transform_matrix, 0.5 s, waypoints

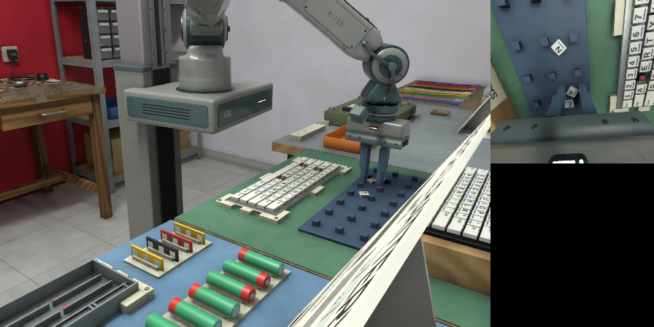R 567 -160 22, 0 1 -100, -99 15 0, 22. Base. Camera 712 -971 324, -45 83 -33, 88 48 1
matrix: -0.151 -0.989 0.003 0.567 -0.988 0.151 0.011 -0.160 -0.011 -0.001 -1.000 0.022; gripper: 0.022
base: 0.000 0.000 0.000

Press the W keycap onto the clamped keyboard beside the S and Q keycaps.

matrix: -0.142 -0.990 0.005 0.554 -0.990 0.142 0.010 -0.158 -0.011 -0.003 -1.000 0.043; gripper: 0.021
